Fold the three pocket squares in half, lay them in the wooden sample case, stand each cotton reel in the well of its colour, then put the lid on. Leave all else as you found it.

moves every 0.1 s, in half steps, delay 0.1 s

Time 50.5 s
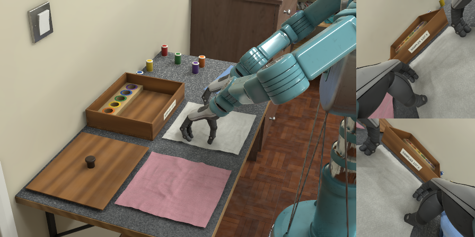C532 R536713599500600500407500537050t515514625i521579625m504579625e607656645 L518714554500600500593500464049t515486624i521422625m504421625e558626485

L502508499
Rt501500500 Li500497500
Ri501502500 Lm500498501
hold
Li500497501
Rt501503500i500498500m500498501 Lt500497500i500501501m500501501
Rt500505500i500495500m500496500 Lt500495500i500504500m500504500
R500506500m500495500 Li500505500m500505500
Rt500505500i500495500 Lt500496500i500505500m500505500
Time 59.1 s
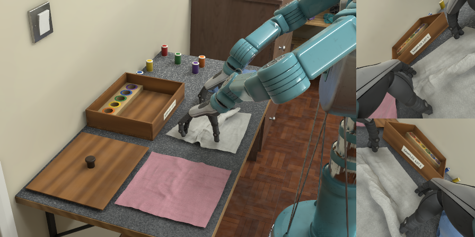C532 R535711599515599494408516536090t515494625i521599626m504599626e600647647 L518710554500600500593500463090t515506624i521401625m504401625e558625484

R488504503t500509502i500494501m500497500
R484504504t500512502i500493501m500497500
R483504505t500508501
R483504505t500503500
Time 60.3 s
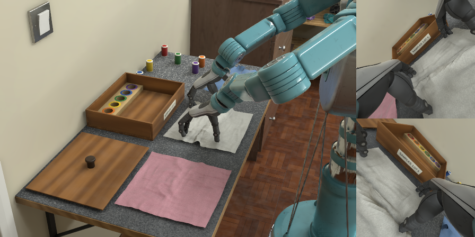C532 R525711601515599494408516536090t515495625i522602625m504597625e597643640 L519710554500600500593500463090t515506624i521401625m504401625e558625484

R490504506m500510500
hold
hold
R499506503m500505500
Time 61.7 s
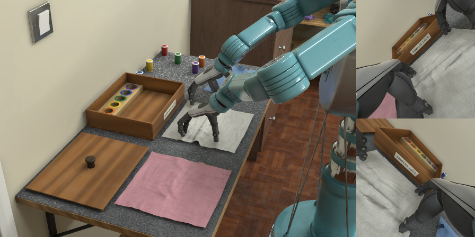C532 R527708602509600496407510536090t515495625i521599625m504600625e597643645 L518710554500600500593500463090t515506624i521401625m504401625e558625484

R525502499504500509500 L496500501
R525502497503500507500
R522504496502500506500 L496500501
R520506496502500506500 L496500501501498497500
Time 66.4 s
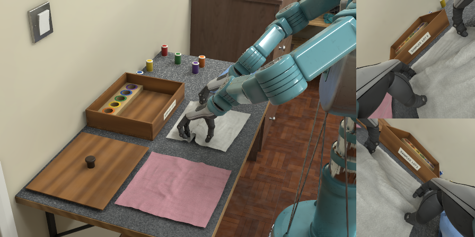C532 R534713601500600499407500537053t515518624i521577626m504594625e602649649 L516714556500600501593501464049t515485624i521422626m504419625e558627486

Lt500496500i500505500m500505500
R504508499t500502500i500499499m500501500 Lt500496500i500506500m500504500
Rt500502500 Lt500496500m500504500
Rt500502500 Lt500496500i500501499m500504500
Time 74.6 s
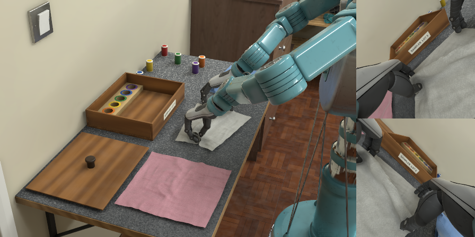C532 R536710599498600501407498536080t515499624i521594625m504594625e602649648 L516714555500600500593500464000t519454621i521438624m505454624e558627486

hold
hold
hold
R501502502
R500508500
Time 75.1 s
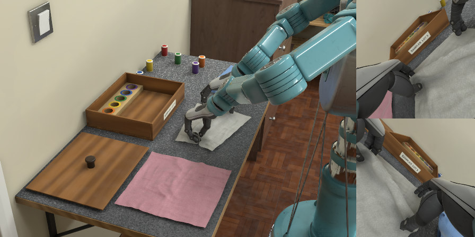C532 R536711598497600501407497536080t515499624i521594625m504594625e602650648 L516714555500600500593500464000t519454621i521438624m505454624e558627486

R500516500
R500518500
R500516500
R499512498
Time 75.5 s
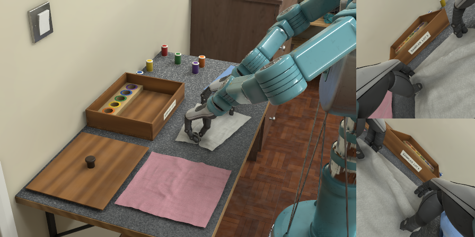C532 R535713598497600501407497536080t515499624i521594625m504594625e603651647 L516714555500600500593500464000t519454621i521438624m505454624e558627486

R500512500
hold
R503508501
R503506501t502502501
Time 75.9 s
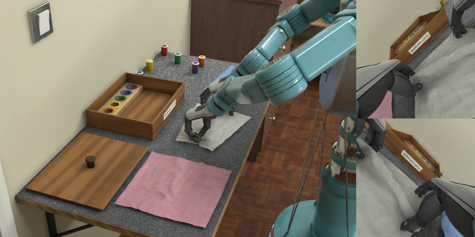C532 R535713598498600501407498536081t514499624i521594625m504594625e603651646 L516714555500600500593500464000t519454621i521438624m505454624e558627486

hold
Rt503501500
Rt503501500
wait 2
Rt502504500i500497500m500497500
Rt501506500i500495500m500495500
hold
Rt501507501i500495500m500495500
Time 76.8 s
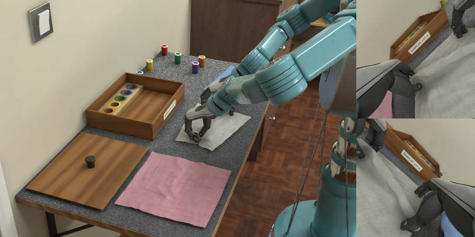C532 R536714598498600501407498536077t514499624i521591625m504592625e603651647 L516714555500600500593500464000t519454621i521438624m505454624e558627486

Rt501508501i500495500m500495500
Ri500495500m500495500
Rt501502500i500495500m500495500
Ri500495500m500495500
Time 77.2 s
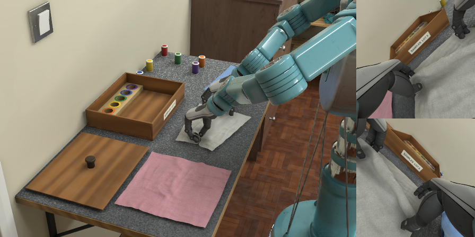C532 R536713598498600501407498536070t514500624i521584625m504586625e603651646 L516714555500600500593500464000t519454621i521438624m505454624e558627486

Ri500495500m500495500
Ri500495500m500495500
Ri500495500m500495500
Ri500495500m500495500
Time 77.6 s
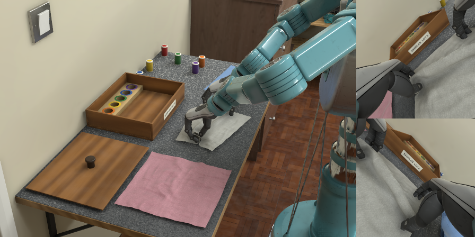C532 R536714598498600501407497536065t514500624i521578625m504582625e603651646 L516714555500600500593500464000t519454621i521438624m505454624e558627486

Ri500495500m500495500
Ri500495500m500495500
Ri500495500m500495500
Ri500495500m500495500
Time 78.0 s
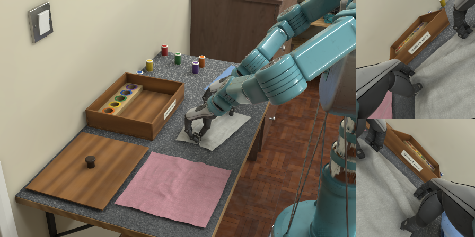C532 R536713598498600501407497536060t514500624i521572625m504577625e603651646 L516714555500600500593500464000t519454621i521438624m505454624e558627486

Ri500495500m500495500
Ri500495500m500495500
Ri500495500m500495500
Ri500494500m500495500
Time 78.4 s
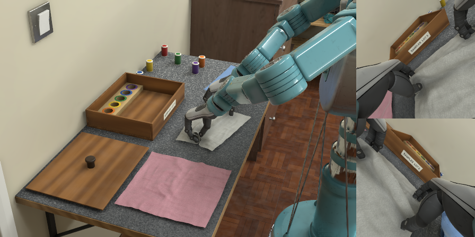C532 R536713598498600501407497536055t514500624i521568626m504572625e603651646 L516714555500600500593500464000t519454621i521438624m505454624e558627486

Ri500494500m500495500
Ri500493500m500495500
Ri500492500m500495500
Ri500497499m500494500
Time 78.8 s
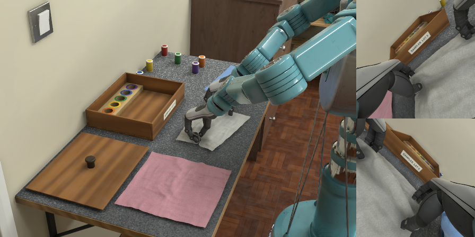C532 R535713598497600501407497536049t515501624i521564627m504566626e603651647 L516714555500600500593500464000t519454621i521438624m505454624e558627486

Rm500494500
Rm500494500
Rm500494500
Rm500494500
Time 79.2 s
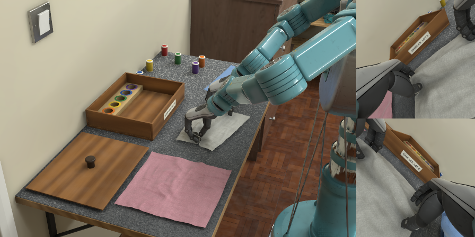C532 R535713598497600501407497536043t515502624i521562625m504559626e603651647 L516714555500600500593500464000t519454621i521438624m505454624e558627486

R503506501m500494500
Rm500494500
Rm500494500
R502508499m500494500
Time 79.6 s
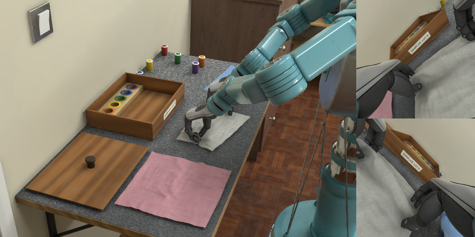C532 R535713598497600501407497536040t515502624i521562625m504553626e603651647 L516714555500600500593500464000t519454621i521438624m505454624e558627486

Rt500504501i500499500m500499500
Rt500512501i499495499m500499499
Rt501519500i499491497m501497498
Rt502523499i499488496m501495497
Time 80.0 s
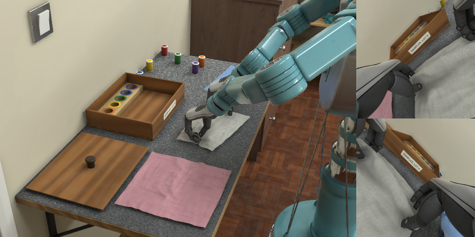C532 R536713598498600501407497536035t514504625i521559625m504549625e603651646 L516714555500600500593500464000t519454621i521438624m505454624e558627486

Rt502523498i500490497m500493498
R498506505t502521497i500491498m500494498
Rt501516497i500492499
Rt501512497i499492499
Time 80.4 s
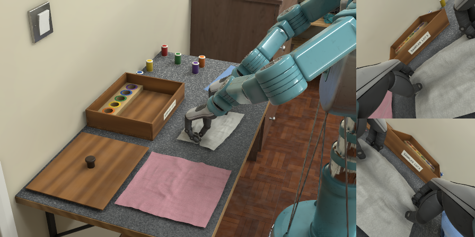C532 R536714598498600501407498536003t516526623i521546621m504542622e603651647 L516714555500600500593500464000t519454621i521438624m505454624e558627486

R500504500t500509498i499493499
Rt500509498i499493498
R500506500t501511498i499492497
Rt501512497
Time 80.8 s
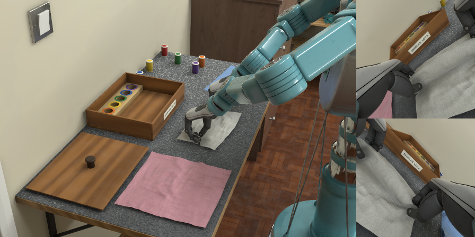C532 R535714598497600501407497536000t516528623i520543623m505542623e603651646 L516714555500600500593500464000t519454621i521438624m505454624e558627486

R501508502
Rt501513497i499492496
R501506502
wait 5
R501498502499500498500 L503500497
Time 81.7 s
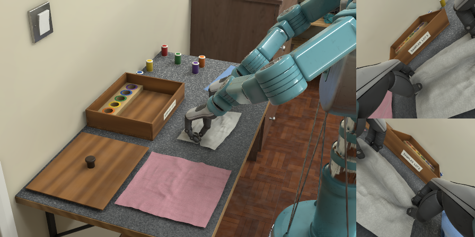C532 R536714598497600501407497536000t516529623i521543623m504543623e603651646 L516714555500600500593500464000t519454621i521438624m505454624e558627486

R501490502 L505490496
R501480502499500498500 L505480496
R502472499499500498500 L506472498i500502499
R500470500499502498500 L506470498
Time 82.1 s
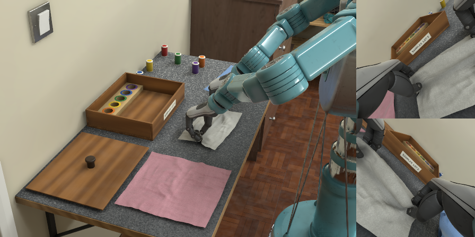C532 R536710598499600500407499536000t516529623i521543623m504543623e602650648 L517710555500600500593500464000t519453621i521438624m505455625e558625484

R502470499 L507470497
R506470500499500498500 L509470496t498494498
R510470498 L513470495
R514472497 L516470492
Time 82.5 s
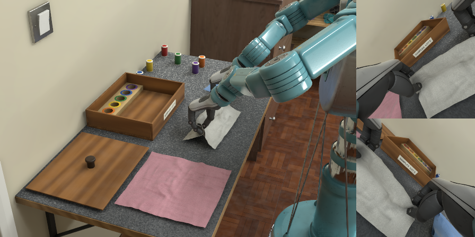C532 R537703598500600500407500537000t516529623i521543623m504543623e602648650 L519704554500600500593500464000t519453621i521438623m505455625e559622481

R517472493 L520470490
R520472492 L522472491499500498500
R524474490e496492506 L526474490
R526476490 L528478489
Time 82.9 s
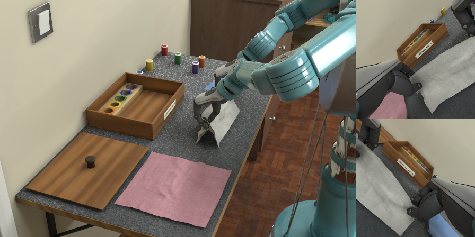C532 R542697596500600500407500537000t516529623i521543623m504543623e601648651 L525697552501600500593499464000t519452621i521438623m505454625e562619477

R528478489 L527480487
R528482489 L528482489
R528486489 L528484489
R526488490 L526488490
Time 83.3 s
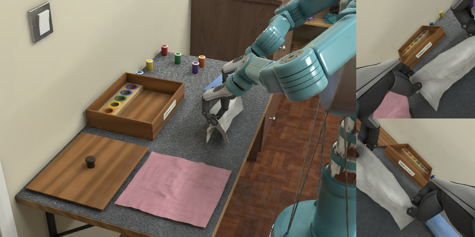C532 R547693594500600500407500537000t516529623i521543623m504543623e602648652 L530693549501600500593499464000t519452621i521438623m505454625e565617473

R522490491 L520490492
R511494496 L513494495
R504498499
hold
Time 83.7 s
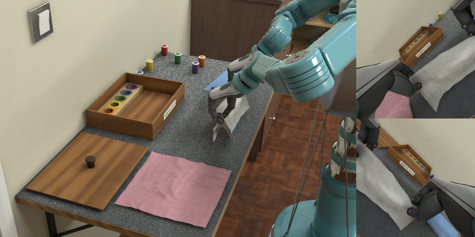C532 R550692593500600500407500537000t516529623i521543623m504543623e602648652 L533692548501600500593499464000t519452621i521438623m505454625e567617471

hold
hold
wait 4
R500508500 L500508500
R500518500 L500518500501500502500
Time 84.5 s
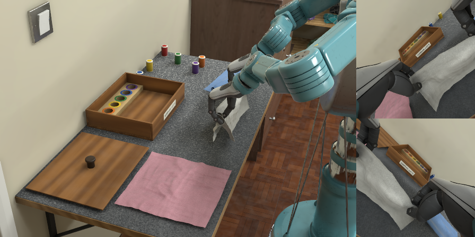C532 R550692593500600500407500537000t516529623i521543623m504543623e602648652 L533692548501600500593499464000t519452621i521438623m505454625e567617472

R500522500 L498522501
R499522503 L498522501e493506509
R499522503 L496522501498502501500e491504510
R497522503 L495520504
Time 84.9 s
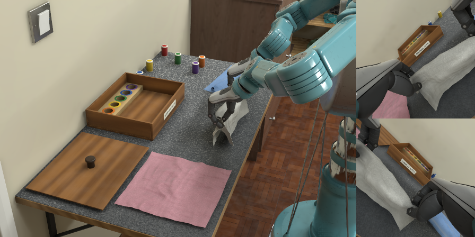C532 R550697593500600500407500537000t516529623i521543623m504543623e603650651 L533697548500600500593500464000t519452621i521438623m505454625e566618473

R494518502 L493518505
R491512504501500497500 L489514504
R485508506499498496500 L483510507499500496500
R480506508498498494500 L478508509498500494500
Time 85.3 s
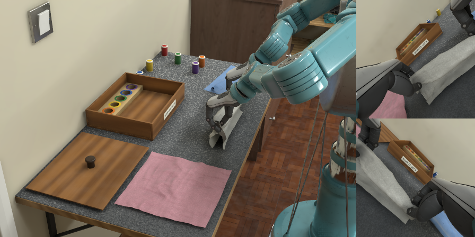C532 R548700594502600500407502536000t516529623i521543623m504543623e603650651 L530700550501600499593498463000t519452621i521438623m505454625e564620475

R473508513497500493500e489488500 L474506510497500493500
R470506512496500491500e487486499 L472506511496500491500
R471508509496500491500e487484499 L471506509496500491500
R474508510495500493500e487482499 L472508511497500493500
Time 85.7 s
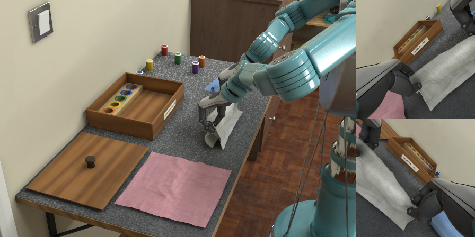C532 R543702596507600498407508536000t516529623i521543623m504543623e601648651 L526702551507600497593493463000t519452621i521438623m505454625e560620480

R476510510495500493500e488482498 L474510510497500493500
R477510511497500493500e490484495 L478512509497500493500
R478512509497500493500e490490491 L480512508497500493500
R480512508497500493500 L480512508498500494500
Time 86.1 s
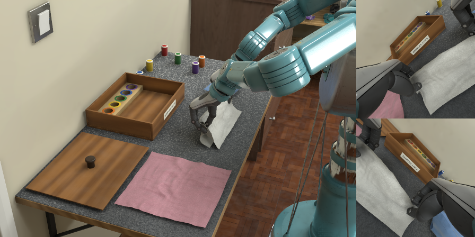C532 R538704598514599495408515536000t516529623i521543623m504543623e599644650 L520704554513599494592486463000t519452621i521438623m505454625e557620484

R480512508497500493500 L480514508498500494500
R481514507498500494500 L481514505497498493500
R483514507498500494500 L481512507497500493500
R485514506498500494500 L483512507498500494500
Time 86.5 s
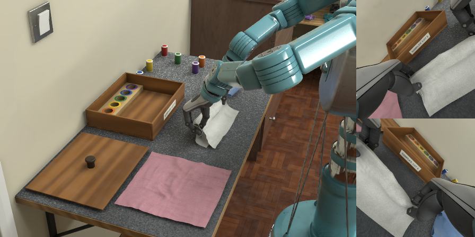C532 R534707600518598493409519536000t516529623i521543623m504543623e598644647 L517707555518598493591481464000t519452621i521438623m505454625e554621489

R485512506498500494500 L485512506499500496500
R487512505 L487512505499500496500
R489510504499500496500 L489512504499500496500
R491510504499500496500 L491510504499500496500
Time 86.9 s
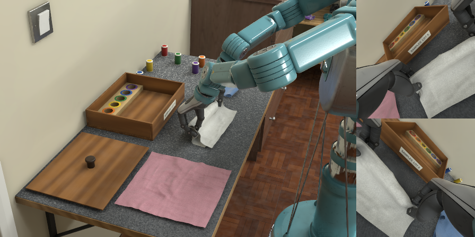C532 R531709601522597492410524535000t516529623i521543623m504543623e597643644 L513709556521597491590477464000t519452621i521438623m505454625e552622492

hold
R498502501
hold
hold
R496500501i499492496m500498499 L496500501499500498500m500504498
